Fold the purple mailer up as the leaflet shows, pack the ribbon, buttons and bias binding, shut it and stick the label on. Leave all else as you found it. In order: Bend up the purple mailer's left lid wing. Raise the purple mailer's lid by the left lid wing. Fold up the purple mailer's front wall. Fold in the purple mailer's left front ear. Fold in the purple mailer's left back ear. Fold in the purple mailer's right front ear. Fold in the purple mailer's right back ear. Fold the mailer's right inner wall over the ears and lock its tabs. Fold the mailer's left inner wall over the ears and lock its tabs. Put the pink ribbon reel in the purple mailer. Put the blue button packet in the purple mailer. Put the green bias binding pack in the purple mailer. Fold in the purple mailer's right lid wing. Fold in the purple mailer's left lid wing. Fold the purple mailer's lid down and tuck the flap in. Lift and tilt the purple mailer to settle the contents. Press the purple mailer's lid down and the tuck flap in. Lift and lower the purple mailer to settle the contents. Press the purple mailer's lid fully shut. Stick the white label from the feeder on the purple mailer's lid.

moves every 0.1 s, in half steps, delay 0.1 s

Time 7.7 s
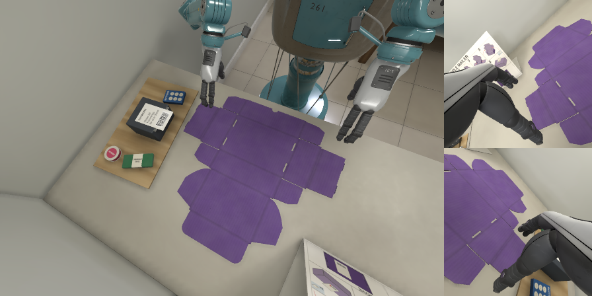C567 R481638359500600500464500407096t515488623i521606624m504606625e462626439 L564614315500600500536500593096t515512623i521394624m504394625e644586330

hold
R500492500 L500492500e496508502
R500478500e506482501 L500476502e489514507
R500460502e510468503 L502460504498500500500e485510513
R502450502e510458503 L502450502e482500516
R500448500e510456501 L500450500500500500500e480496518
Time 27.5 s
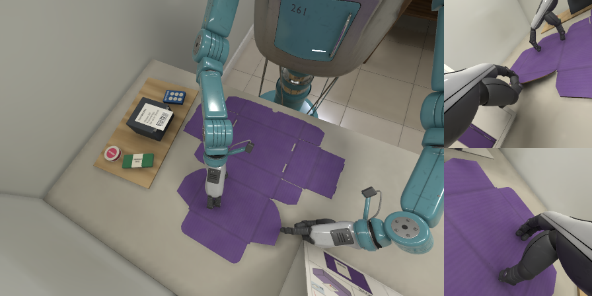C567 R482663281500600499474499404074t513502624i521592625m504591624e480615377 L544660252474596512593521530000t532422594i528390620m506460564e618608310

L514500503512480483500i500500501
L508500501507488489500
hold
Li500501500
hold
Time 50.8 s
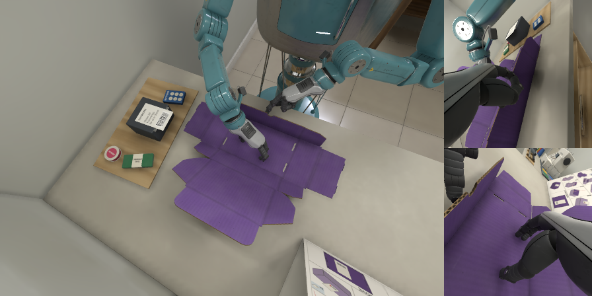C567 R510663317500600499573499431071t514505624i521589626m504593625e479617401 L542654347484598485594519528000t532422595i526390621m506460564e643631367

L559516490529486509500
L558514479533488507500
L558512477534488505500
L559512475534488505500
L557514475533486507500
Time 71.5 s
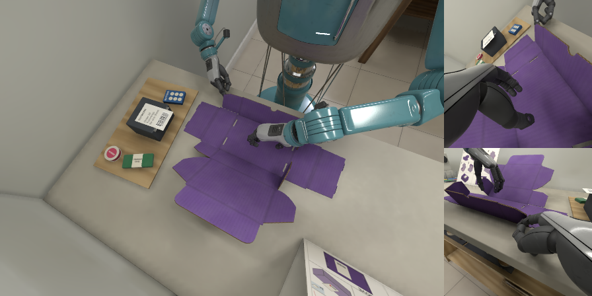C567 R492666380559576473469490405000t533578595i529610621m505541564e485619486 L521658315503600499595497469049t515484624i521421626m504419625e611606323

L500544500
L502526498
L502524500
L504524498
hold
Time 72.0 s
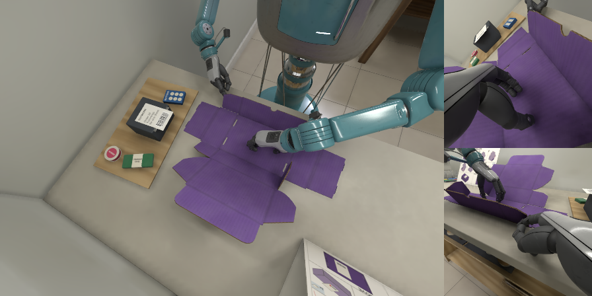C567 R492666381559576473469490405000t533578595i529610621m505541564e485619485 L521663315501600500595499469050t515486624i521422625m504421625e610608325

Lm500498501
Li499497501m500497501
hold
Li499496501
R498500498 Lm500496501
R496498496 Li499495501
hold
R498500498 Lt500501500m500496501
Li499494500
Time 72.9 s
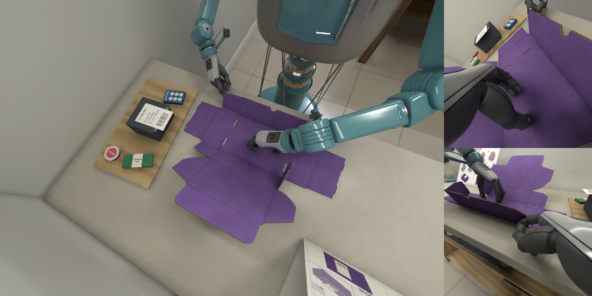C567 R492666380559576473469490405000t533578595i529610621m505541564e485619485 L521663315500600500595500469051t515486624i521421625m504420625e610608325

hold
R491496489500494504500 Lm500496501
R475484471501486508500 L504522498498500498500
R466478459503478514500 Li499494500
R468476457502472516500 L504522498500498498500
R474478457502470518500i500501500 Li499496501
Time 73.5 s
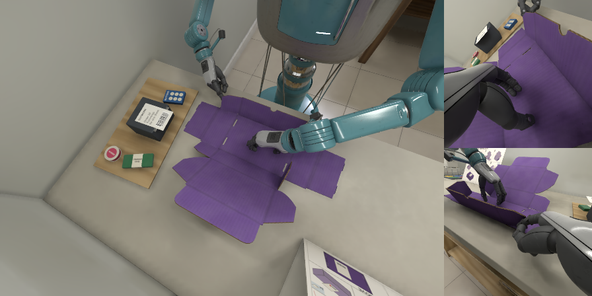C567 R487662375556580480482489402000t533578595i529609622m505541564e474619476 L521663314500600499595500468053t516486624i521419625m505420625e611608325

R480480456502470518500 Lt499501501
R486482455502468518500 Li500499501m499496501
R492482455500468520500i500502499 Li500499500m499497501
R500484458500468520500 Lt499496500i501500500m500501500
R506486458498470518500 Lt500490499i500505499m500504499
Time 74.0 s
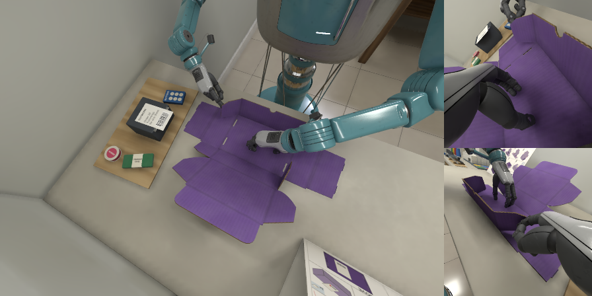C567 R482658364544590497513490401000t533578595i528609622m505541564e463619458 L521663314500600500595500469055t516487625i520417626m504418626e610608325

R510488461496470518500 Lt500483497i500510499m500507499
R513488465496468520500i501503499 Lt500482497
R517492469496468518500 L506522501t500485498
R519494474495468516500i501502498 Lt500498500m500499500
R520496480493468515500 Lt500506501i500505500
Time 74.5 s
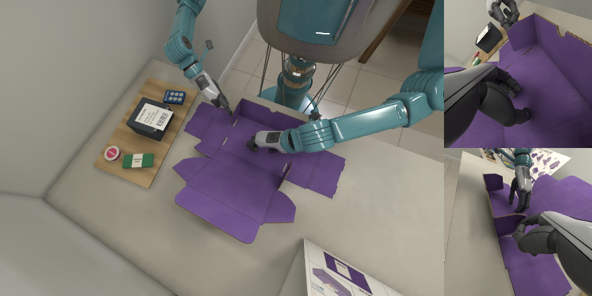C567 R485655356528596505542492410000t533578595i528610621m505541564e461619444 L520664315498600500595502469034t516471622i521421625m504425625e611609325

R522498482493468513500 Lt499509501i500503500m500497500
R522502484493468513500 Lt499510502
R523504486493466513500i501503499 Lt499510502i501501501m500498501
R523506488491466513500 Lt499510502i501500501
R521506490489468513500i501503500 Lt499511502m500498501
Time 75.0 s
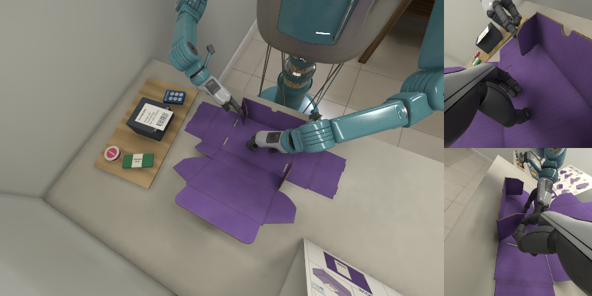C567 R490655352513599504569494428000t533578595i529611620m505541564e461618434 L520664315498600500595502469037t516474623i521422625m504422625e611608325

Li500499500
R494500501504508496500i501500500
R481496506509528489500i500497501 Lt499510501i500498500
R475496510509534487500
R477498510509534485500
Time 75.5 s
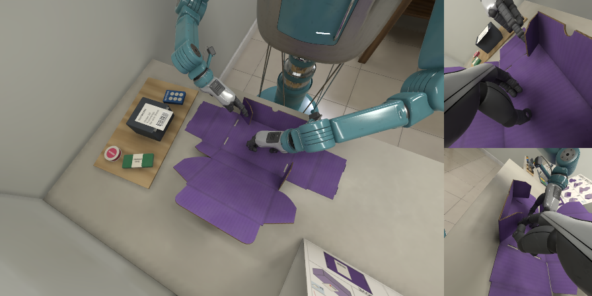C567 R490655352514599504567493426000t533578595i529612620m505541564e460618437 L520664314499600500595501469039t516476623i521422625m504422625e611608325

R479502512509534485500i500498501
R478504516507534485500
R478504520507534485500e508506545
R480506524506534482500
R483510527506534482500
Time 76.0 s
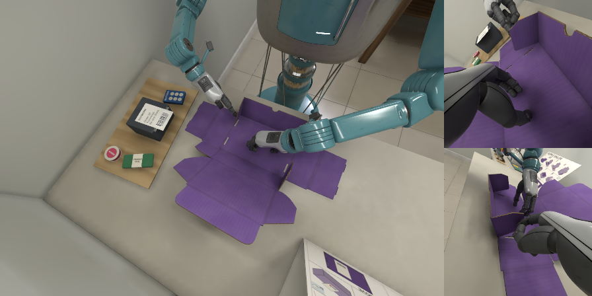C567 R485655357529595504540491409000t533578595i529609622m505541564e462619448 L520664314499600500595501469041t516478623i521422625m504422625e611608325

R479510526506532482500
R474510524506532482500
R461508510508532483500 Lt500508501
R440502492514530483500
R436500476513530485500
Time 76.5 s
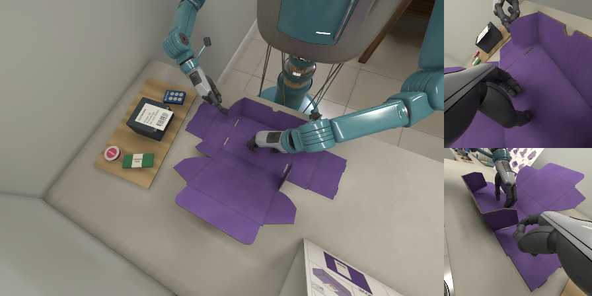C567 R478657362545589498509493401000t533578595i529609622m505541564e462619456 L520664314499600500595501469041t515478623i521422625m504422625e611608325

R445502465509534489500
R462504460505536492500
R472506457501536494500 L508522501500500496500
R478508454499538494500
R478508452499538494500
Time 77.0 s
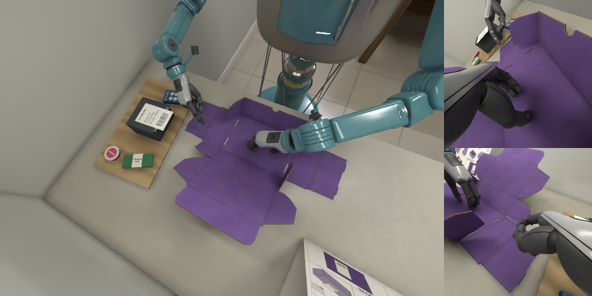C567 R466657352552585487477499403000t533578595i529609622m505541564e464621451 L520664314499600500595501469042t516479623i521422625m504422625e610608325

R481512442499538494500
R487520428497536494500
R503528426495528489500
R530536437490510483500
R540524464491494485500
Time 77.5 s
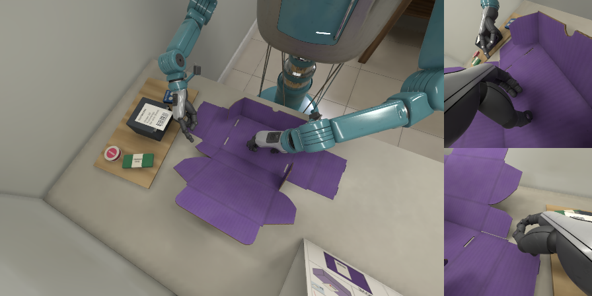C567 R464662334553579469449500414000t533578595i529609622m505541564e472627439 L520664314499600500595501469042t515479623i521423625m504422625e610608325

R524492500498482498500
R510470521501474506500i500501500
R510466523503468510500i501500500
R510470519505464513500
R511474515505464513500
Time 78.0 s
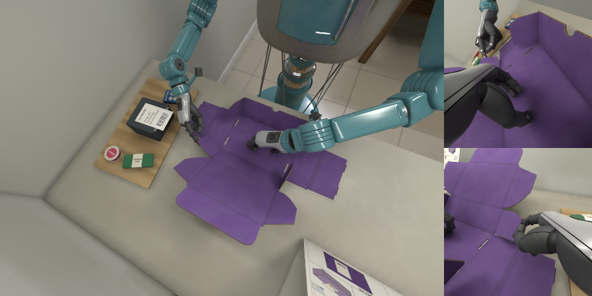C567 R469658336558579479468499405000t533578595i528611621m505541564e467623438 L520664314499600500595501469042t516480623i521423625m504422625e610608325

R515478509503466512500i501499500
R518480502503466512500
R514486497503472510500i502499500
hold
hold
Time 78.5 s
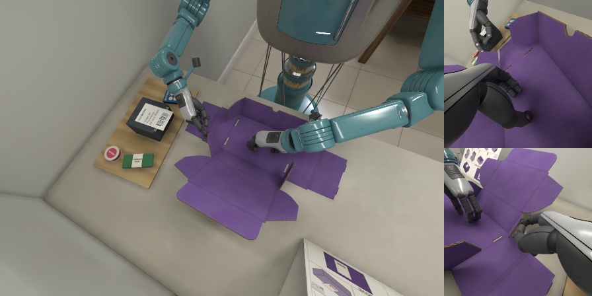C567 R473653338552585497495500400000t533578595i529610621m505541564e462619433 L520664314499600500595501469042t516480623i521423625m504422625e610608325

Ri501499501
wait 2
Ri500499500
R502502498
hold
R502504498
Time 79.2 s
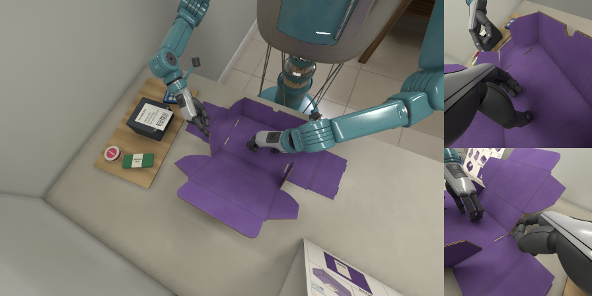C567 R473653339552585497495500400000t533578595i529609621m505541564e462620434 L520664314499600500595501469042t516480623i521423625m504422625e610608325

hold
hold
R511496491499486506500i500501500
R524492484499474512500
R539494472500478516500
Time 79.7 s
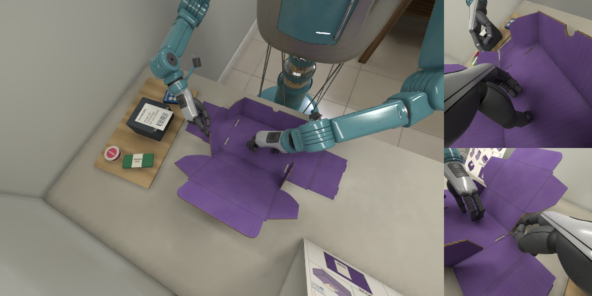C567 R475653338550587500502499400000t533578595i529609622m505541564e462619430 L520664314499600500595501469042t516480623i521423625m504422625e610608325

R550504463500490518500
R553516453498502520500
R541520454498508518500
R503504492500502502500
R462486537502494484500
